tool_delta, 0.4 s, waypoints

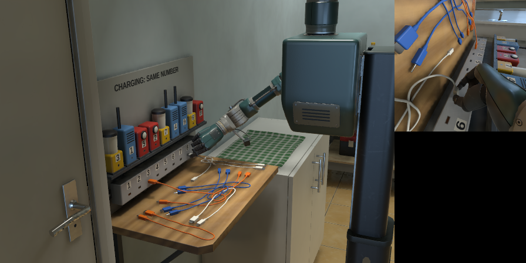R -31 560 1539, -71 62 34, -41 3 -91, 5, tips 15 32 124, 16 60 125, 7 44 64, -10 43 57, -21 41 52. Base. Camera 625, -1 29 96, 100 3 0

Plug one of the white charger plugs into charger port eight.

R500499500497501501495t500508498i501491497m500500499r500500500l500501500 B500500500
